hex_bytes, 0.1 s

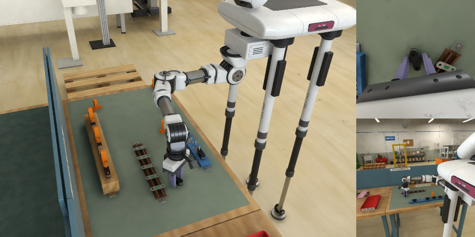R 0 865 845, 0 100 0, -54 0 -84, 34. Base. Camera 1738, 0 57 82, 100 -1 0

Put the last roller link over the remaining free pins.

8008008007FF80080FB00800800800
